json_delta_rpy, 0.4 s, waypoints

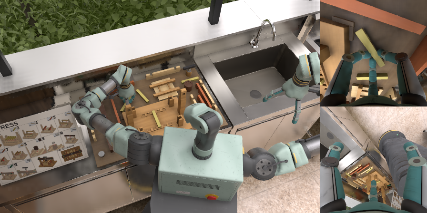R 331 -338 375, 0 0 -100, -77 64 0, 142, tips 0 -82 147, 71 41 147, -71 41 147. L 489 388 32, 0 -1 -100, 28 96 -1, 14, tips 0 19 147, 10 -8 144, -10 -8 144. Base. Camera -426 81 1352, 57 8 -82, 14 -99 0

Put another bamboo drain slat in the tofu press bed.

{"right": {"position": {"x": 0.1, "y": 0.0, "z": 0.0}, "rotation": {"roll": 0.1, "pitch": 0.0, "yaw": 0.0}}, "left": {"position": {"x": 2.7, "y": -20.7, "z": 54.1}, "rotation": {"roll": 0.7, "pitch": -0.1, "yaw": 3.5}, "grip": 0.00, "thumb": {"thumb_x": 0.0, "thumb_y": -10.4, "thumb_z": -4.3}, "index": {"index_x": -5.0, "index_y": 6.0, "index_z": -3.0}, "middle": {"middle_x": 5.0, "middle_y": 6.0, "middle_z": -3.0}}}
